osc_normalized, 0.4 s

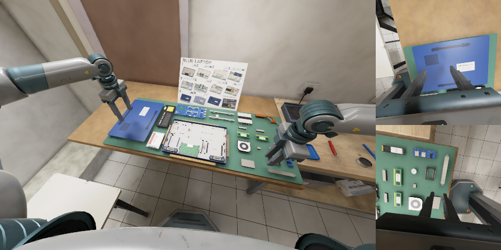R 395 -323 98, 0 1 -100, -99 14 0, 28. L 601 383 120, 0 0 -100, 99 -14 0, 76. Base. Camera 133 5 597, 65 5 -76, 8 -100 0

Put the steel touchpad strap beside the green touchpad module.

[-0.101, -0.328, -0.138, 0.000, 0.000, 0.000, 0.57, -0.001, -0.002, 0.001, 0.000, 0.000, 0.000, -0.19, 0.000, 0.000, 0.000]
